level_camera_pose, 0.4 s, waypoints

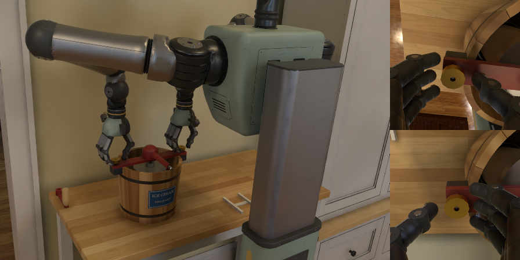R -12 576 1392, 0 100 0, -80 0 -60, 43, tips 0 -30 145, 23 25 146, 0 31 147, -23 25 146. L -229 575 1249, -1 100 -1, 81 1 58, 42, tips 0 30 145, 23 -26 146, 0 -31 147, -23 -25 146. Base. Camera 806, 2 35 94, 100 -6 0
R497644598500600500420500440043t500500500i500500500m500500500r500500500 L443644562499600499581501558042t500500500i500500500m500500500r500500500 B500500500

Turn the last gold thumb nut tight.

R497644598499600500496500400040i500502500m500498499r500501500 L442644563499600499507501600040t500501500i500498500m500501500r500498500
